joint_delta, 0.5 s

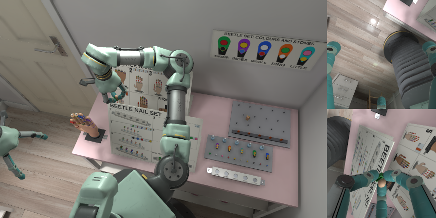R joints 106 51 -78 108 -127 142 -106, 435 -275 333, -1 0 -100, 37 -93 0, 12, tips 0 -14 147, 10 7 146, -13 8 147. L joints 121 26 -90 96 -104 125 -61, 442 99 398, 0 0 -100, 0 -100 0, 142, tips 0 82 147, 71 -41 147, -71 -41 147. Torso joints 369. Base. Camera -131 -108 1149, 41 -28 -87, -68 -73 -8

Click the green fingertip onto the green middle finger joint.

R483261451261504404245488t500508496i490497496m512490493 L499501501503500499502500 T501 B500500500
